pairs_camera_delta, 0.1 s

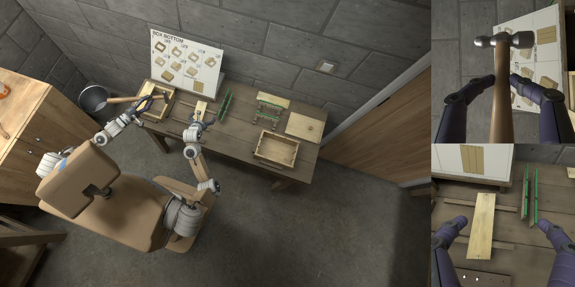R -67 -148 1335, 19 -49 85, 97 23 -9, 99, tips 0 -59 146, 0 57 147. L -331 -228 1248, 72 -67 21, 1 31 95, 15, tips 0 15 145, 0 -17 146. Base. Camera 1385, -1 -31 -95

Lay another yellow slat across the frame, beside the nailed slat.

R: position x=-40 y=-20 z=+24 rotation rx=-2.8 ry=-0.7 rz=+0.6 grip=-12 thumb thumb_x=+0 thumb_y=+5 thumb_z=+0 index index_x=+0 index_y=-8 index_z=+0 | L: position x=+0 y=+0 z=-1 rotation rx=+0.1 ry=+0.3 rz=+0.0 grip=-15 thumb thumb_x=+0 thumb_y=-26 thumb_z=-14 index index_x=+0 index_y=+38 index_z=-23 | base forward=+0 left=+0 turn_left=+0.0
